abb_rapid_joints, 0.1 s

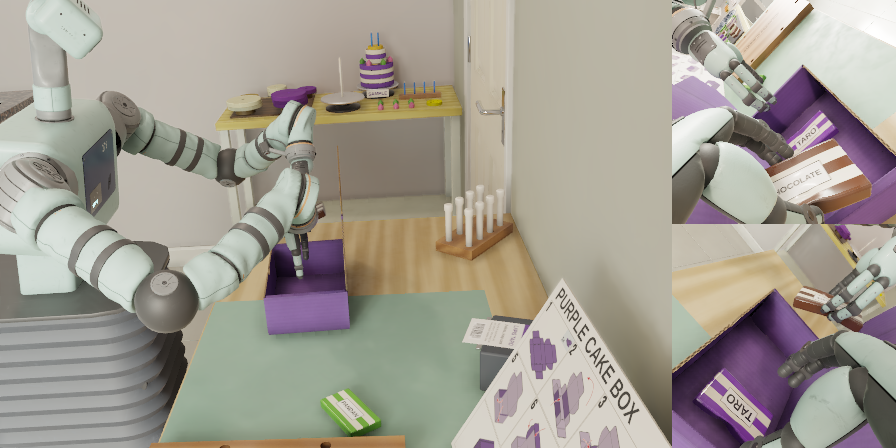R joints 58 45 -40 100 115 -91 -9, 477 -84 926, 1 0 -100, -1 100 0, 60, tips 12 3 105, 18 75 105, 3 76 105. L joints 51 33 -21 103 114 -114 7, 473 95 950, -1 0 -100, -8 100 0, 45, tips 13 -11 105, 18 -68 106, 4 -69 105. Torso joints 231. Base. Camera 585 -1314 1533, -3 92 -40, 100 -1 -8
T_ROB_R: MoveAbsJ [58.4,44.6,-39.8,100.0,115.3,-90.6,-9.0], vmax, fine, tool0;
T_ROB_R: g_MoveTo 60.1;
T_ROB_R: Set_thumb [12.5,2.9,104.7];
T_ROB_R: Set_index [17.7,75.2,105.1];
T_ROB_R: Set_middle [3.3,76.0,105.3];
T_ROB_L: MoveAbsJ [50.9,33.1,-20.8,103.1,113.8,-114.2,7.1], vmax, fine, tool0;
T_ROB_L: g_MoveTo 45.4;
T_ROB_L: Set_thumb [13.0,-10.6,104.7];
T_ROB_L: Set_index [18.0,-68.1,105.5];
T_ROB_L: Set_middle [3.7,-69.0,105.1];
Set_torso [231.2];
Set_base [0.0,0.0,0.0];

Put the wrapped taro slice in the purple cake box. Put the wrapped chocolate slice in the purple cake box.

T_ROB_R: MoveAbsJ [54.2,51.7,-34.9,102.1,120.6,-92.5,-11.3], vmax, fine, tool0;
T_ROB_R: g_MoveTo 60.5;
T_ROB_R: Set_thumb [12.5,2.8,104.7];
T_ROB_R: Set_index [17.7,75.4,105.1];
T_ROB_R: Set_middle [3.4,76.7,105.3];
T_ROB_L: MoveAbsJ [52.3,26.3,-24.0,98.6,108.8,-112.8,2.8], vmax, fine, tool0;
T_ROB_L: g_MoveTo 43.1;
T_ROB_L: Set_thumb [12.9,-11.9,104.7];
T_ROB_L: Set_index [18.0,-67.8,105.5];
T_ROB_L: Set_middle [3.7,-67.9,104.9];
Set_base [0.1,0.1,0.0];
